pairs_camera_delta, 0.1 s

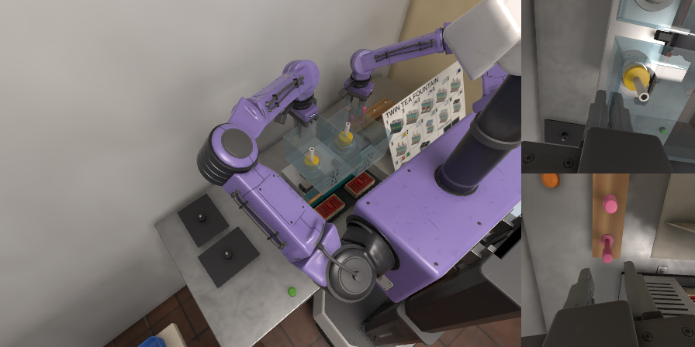R 371 -262 1122, 13 54 83, 77 48 -43, 38. L 127 -132 887, 13 54 84, 59 64 -50, 7. Base. Camera 1004, -13 -54 -83

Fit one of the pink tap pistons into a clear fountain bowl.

R: position x=+1 y=+4 z=+6 | L: position x=+0 y=+2 z=+4 rotation rx=-0.8 ry=+0.5 rz=-0.2 grip=-7
